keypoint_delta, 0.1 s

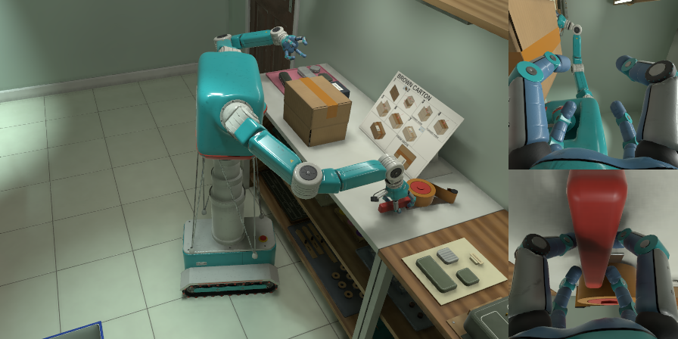R 556 1086 1205, 40 91 14, 35 -29 89, 45, tips 0 -29 123, 29 0 123, 0 29 124, -29 0 123. L 221 817 1932, 40 -5 -92, 64 -71 31, 66, tips 0 40 123, 40 0 123, 0 -39 123, -39 0 123. Base. Camera 1112, 1 61 79, 100 -2 0

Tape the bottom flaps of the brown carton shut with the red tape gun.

R501500500491507480507493522t500489500i512500500m500511500r489500500 L500500500503497501497503499t500501500i500500500m500500500r499500499 B500500500
